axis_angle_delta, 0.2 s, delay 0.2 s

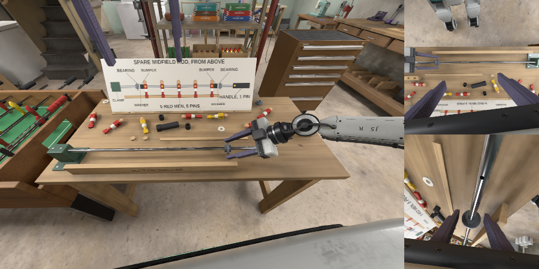R 441 -168 899, 28 67 -68, -95 13 -27, 61. L 471 57 1239, 0 0 -100, 0 100 0, 128. Base. Head -9 49. Camera 147 -12 1342, 65 -10 -75, -16 -99 0

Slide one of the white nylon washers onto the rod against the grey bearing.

right position: -0.1 -0.2 0.6; rotation: -0.02 -0.92 -0.38 0.1; gripper: 6.1
left position: 0.0 1.0 0.0; gripper: 8.8
